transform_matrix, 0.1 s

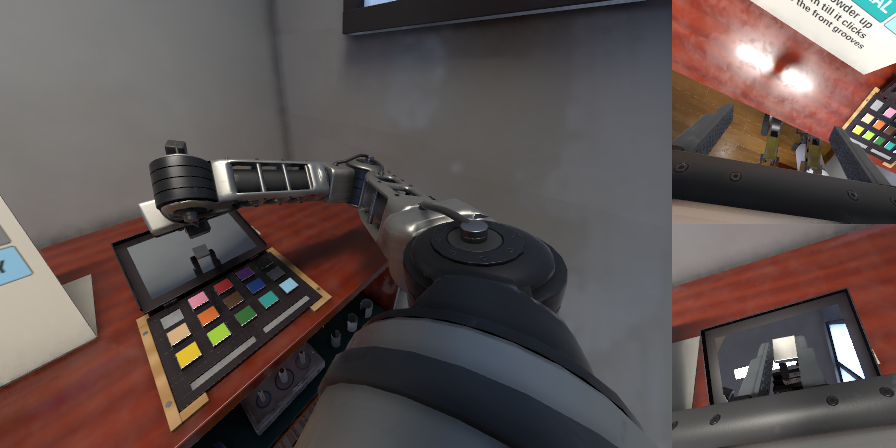R 517 -253 105, 74 -24 -63, -31 -95 0, 27. L 442 146 253, 0 0 -100, 0 -100 0, 110. Base. Head -60 34. Camera 84 -77 350, 41 -72 -57, -87 -50 0
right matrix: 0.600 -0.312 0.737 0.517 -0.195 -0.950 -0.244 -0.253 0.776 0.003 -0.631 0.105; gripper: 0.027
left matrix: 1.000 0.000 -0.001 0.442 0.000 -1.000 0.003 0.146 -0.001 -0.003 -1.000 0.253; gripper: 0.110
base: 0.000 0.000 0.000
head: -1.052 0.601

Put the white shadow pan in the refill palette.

right matrix: 0.607 -0.286 0.742 0.484 -0.181 -0.958 -0.222 -0.209 0.774 0.000 -0.633 0.104; gripper: 0.000
base: 0.000 0.000 -0.001
head: -1.050 0.600
